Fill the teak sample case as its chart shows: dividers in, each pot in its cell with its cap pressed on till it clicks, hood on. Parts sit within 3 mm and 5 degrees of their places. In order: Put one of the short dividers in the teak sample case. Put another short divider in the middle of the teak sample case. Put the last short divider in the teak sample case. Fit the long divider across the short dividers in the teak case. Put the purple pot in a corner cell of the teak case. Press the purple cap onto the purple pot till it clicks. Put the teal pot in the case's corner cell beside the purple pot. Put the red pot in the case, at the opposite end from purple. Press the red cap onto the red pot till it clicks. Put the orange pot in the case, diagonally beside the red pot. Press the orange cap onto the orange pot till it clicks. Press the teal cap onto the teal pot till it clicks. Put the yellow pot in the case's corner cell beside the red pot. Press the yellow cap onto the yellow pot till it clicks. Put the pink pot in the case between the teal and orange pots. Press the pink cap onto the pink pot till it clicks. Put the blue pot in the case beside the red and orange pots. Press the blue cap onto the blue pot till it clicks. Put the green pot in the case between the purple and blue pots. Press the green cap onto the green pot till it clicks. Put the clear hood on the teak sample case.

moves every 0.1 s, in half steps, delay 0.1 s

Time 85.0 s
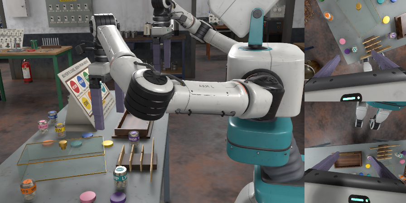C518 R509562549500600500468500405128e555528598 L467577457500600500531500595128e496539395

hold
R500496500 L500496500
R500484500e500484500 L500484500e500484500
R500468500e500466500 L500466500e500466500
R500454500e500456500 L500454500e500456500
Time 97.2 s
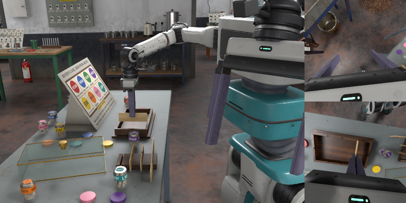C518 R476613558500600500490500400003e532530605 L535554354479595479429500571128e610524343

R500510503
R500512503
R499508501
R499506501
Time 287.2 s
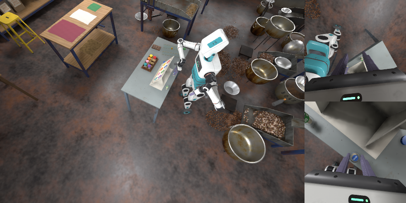C566 R602897543478598498493500600041e614826619 L628823421484595525415500447057e689808379

hold
R500500500500500500494
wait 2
R500480500
R500456500
R501430503
R500410504e491450505
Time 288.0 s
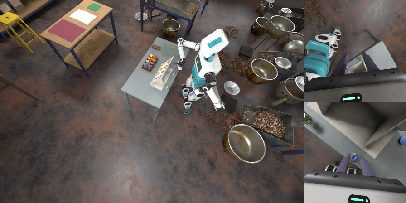C566 R602893543478598498493500600041e613824619 L628823421484595525415500447057e689808379

R501398507e492438503
R504394512
R504396521
R507400531
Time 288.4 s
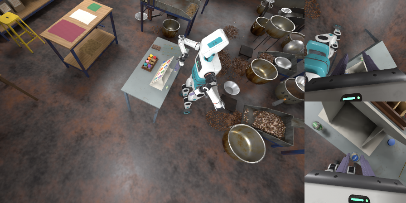C566 R602871544478598498493500600041e612812620 L628823421484595525415500447057e690808379

R510406545500498500500
R512416561
R515438580501498498500
R518462594503496499500
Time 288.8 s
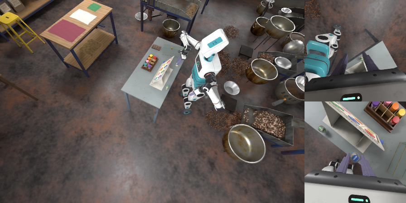C566 R604851554478597497492501600041e619802629 L628823421484595526415500447057e690808379

R518482603
R515494606501496498500
R503500607501496498500
R489502606502496501500
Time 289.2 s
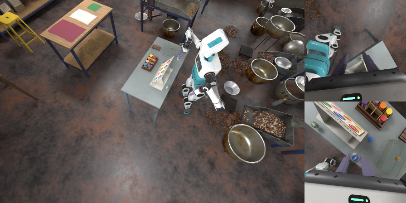C566 R608845575478598497489501599041e642803646 L628823421484595526415501447057e690808379

R466502598502494501500
R446500588502492501500
R425500571502492501500
R407500553502492501500
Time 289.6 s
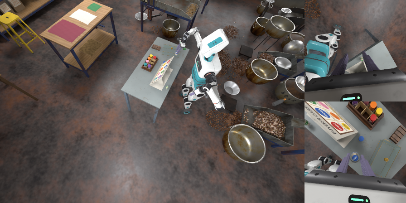C566 R601846597479598496484501599041e662805653 L628823421484595526415500447057e690808379

R396500531502492501500
R393500514502492501500e425500478 Le498500499
R390500500501492503500e419496471
R389498491501494503500
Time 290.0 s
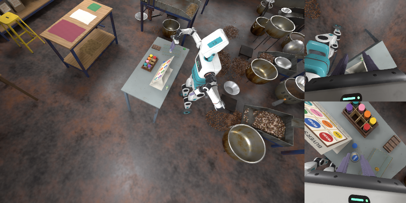C566 R581846605480598495478501598041e651806650 L628823421484595525415500447057e689808379

R389500485501494503500
R389500480501494503500
R391502475501494503500
R393508471501494503500
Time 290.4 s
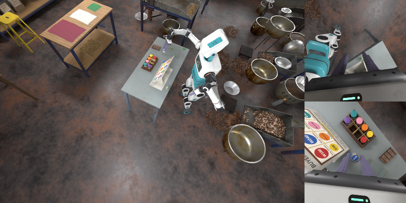C566 R557846603480598493474501596041e633806641 L628823421484595525415500447057e689808379

R397524473501494503500
R405542474500494504500
R420560478
R439570481503496503500
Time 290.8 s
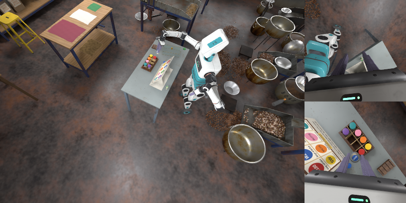C566 R538850599481598492470501595041e617806627 L628823421484595525415500447057e689808379

R457578484
R469582487
R480584492
R488580493
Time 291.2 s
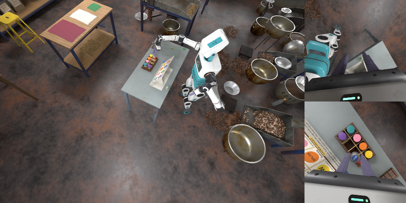C566 R525868596480598493468500595041e611812619 L628823421484595525415500447057e689808379

R493564495
R499544497
R501522498
hold
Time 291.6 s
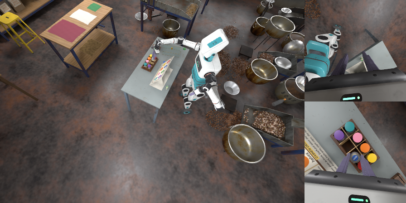C566 R524882596479598493468500595041e611818617 L628823421484595525415500447057e689808379

hold
hold
R498516499
R496534498
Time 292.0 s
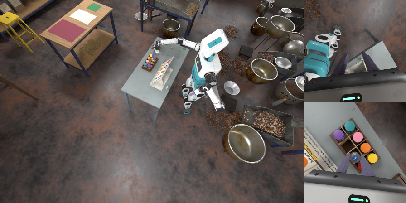C566 R524883596479598493468500595041e611818618 L628823421484595525415500447057e689808379

R498546499
R500546500
R500536500
R500522500500500500514
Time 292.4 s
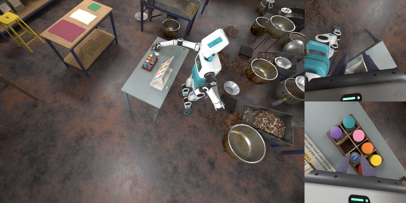C566 R523893595479598493468500595041e611822616 L628823421484595525415500447057e689808379

R500510500500500500512
hold
hold
hold
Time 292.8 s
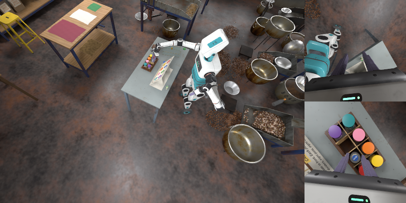C566 R523895595479598493468500595055e611823615 L628823421484595525415500447057e689808379

hold
hold
hold
R500480500
R500458500
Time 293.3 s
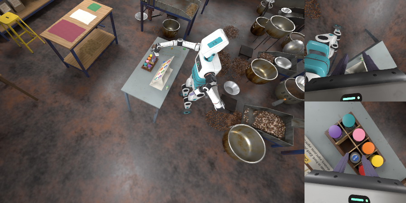C566 R523894595480598493468500595053e611823615 L628823421484595525415500447057e689808379

R502432501500498500500
R506414502
R512400503498496499500
R521398502498492499511
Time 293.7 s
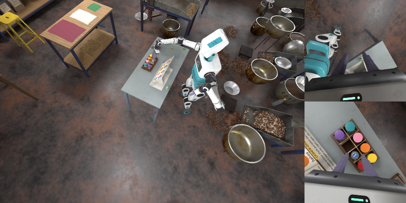C566 R524878595479598493466500594053e611818618 L628823421484595525415500447057e689808379

R535402504500488500500
R550412505500484500500
R568430508501476498500
R586448507501470498500
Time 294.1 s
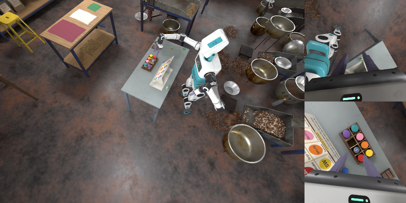C566 R533858596479597490457500590064e615810625 L628823421484595525415500447057e689808379

R596476507499466497500
R602502510499464497500
R596534509499466497500e574508556
R583558508499470497500
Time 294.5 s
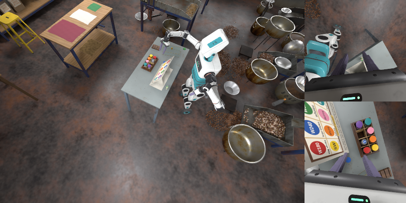C566 R553854598482597486436499576064e628809638 L628823421485595526415501447057e689808379

R565574505499476497500
R548580505499484497500
R533584503499490497500
R523584501498492499500
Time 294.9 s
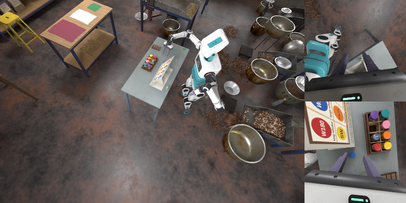C566 R566870600485598484424500566064e641812646 L628823421484595526415500447057e689808379

R515584500500494500500
R513584501500496500500
R508584501
R504580502500498500500
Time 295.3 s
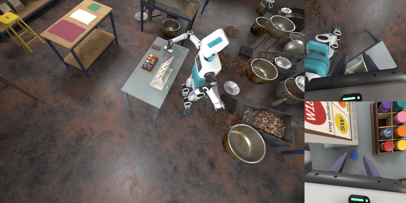C566 R570888600486598483422500562064e645816647 L628823421484595525415500447057e689808379

R501562498
R500542500
R500522500
R500506500
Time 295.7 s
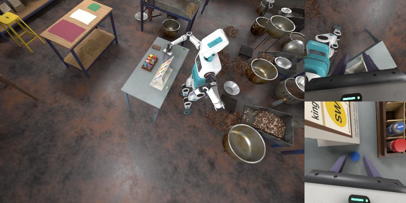C566 R570901600487598483421500562064e644820646 L628823421484595525415500447057e689808379

hold
hold
R500514500
R500530500
R500534500
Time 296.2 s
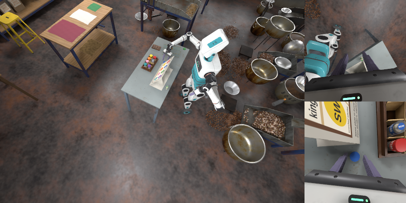C566 R570901600486598483421500562064e644821646 L628823421484595525415500447057e689808379

R500528500
R500518500
hold
hold
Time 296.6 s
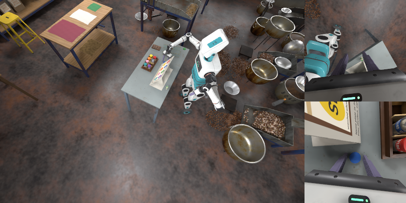C566 R570908600487598483421500562064e643823645 L628823421484595525415500447057e689808379

R500500500500500500472
hold
hold
hold
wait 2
